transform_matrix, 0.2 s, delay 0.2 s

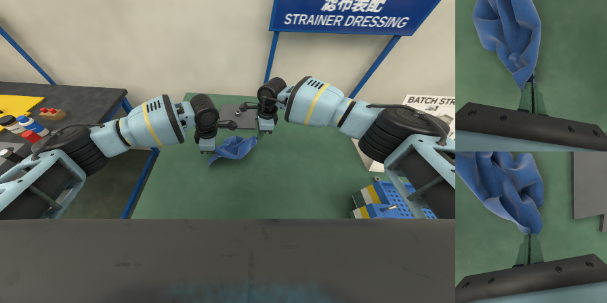R 581 -139 80, 0 1 -100, 100 -2 0, 2. L 492 63 81, 1 -1 -100, -100 1 -1, 2. Base. Head 0 54. Camera 152 0 568, 58 0 -81, 0 -100 0
right matrix: 0.023 1.000 -0.001 0.581 1.000 -0.023 0.006 -0.139 0.006 -0.001 -1.000 0.080; gripper: 0.002
left matrix: -0.015 -1.000 0.007 0.492 -1.000 0.015 -0.011 0.063 0.011 -0.007 -1.000 0.081; gripper: 0.002
base: 0.000 0.000 0.000
head: -0.001 0.950

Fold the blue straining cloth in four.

right matrix: 0.048 0.999 0.001 0.568 0.999 -0.048 0.006 -0.138 0.006 0.001 -1.000 0.123; gripper: 0.003
left matrix: -0.040 -0.999 0.007 0.497 -0.999 0.040 -0.005 0.066 0.005 -0.007 -1.000 0.124
head: -0.003 0.950
